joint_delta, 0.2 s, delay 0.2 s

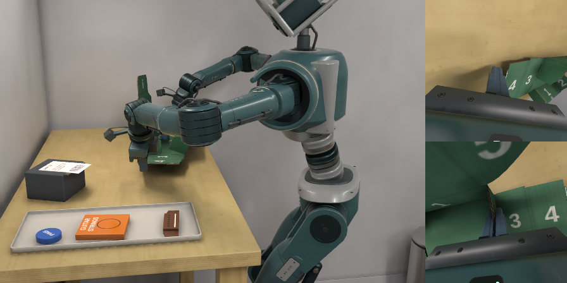R joints 94 42 -104 106 -108 57 -123, 522 -126 31, 39 21 -90, 25 -96 -12, 2. L joints 84 70 -91 113 -81 60 -129, 440 234 39, 17 -43 -89, 16 -88 45, 0. Torso joints 391. Base. Camera -158 1500 512, 28 -92 -27, -96 -29 0

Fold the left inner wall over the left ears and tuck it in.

R494497498492508497493501 L500501500502499501502501 B500500500
